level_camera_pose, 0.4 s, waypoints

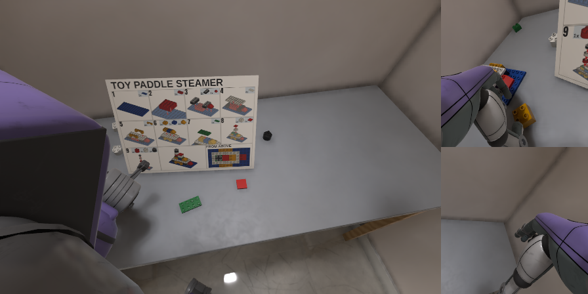R 381 15 204, 0 100 0, 50 0 87, 96, tips 15 -12 123, 21 106 124, 4 106 125, -13 107 122. L -300 578 214, 0 100 0, 94 0 -34, 28, tips 16 -17 107, 16 -77 107, 6 -43 74, -10 -40 66. Base. Head 30 55. Camera 614, 0 82 57, 100 0 0
R595504301500600500550500587096t500500500i500500500m500500500r500500500 L425645303500600500594500466028t500500500i500500500m500500500r500500500 B500500500 E500500

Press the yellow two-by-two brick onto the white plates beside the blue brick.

L425653303500600501594500466018t501494500i501509501m500499499
